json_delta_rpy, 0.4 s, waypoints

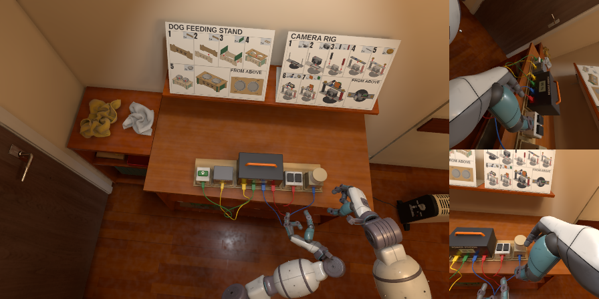R 1000 -42 1051, -1 42 -91, 100 -2 -2, 38, tips 21 18 153, 21 98 154, 9 54 93. L 937 46 873, 92 39 -7, 37 -82 44, 38, tips 21 -18 153, 22 -98 155, 8 -54 93. Base. Camera 618 284 2181, 36 13 -93, 35 -94 1

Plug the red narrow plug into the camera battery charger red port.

{"done": true}
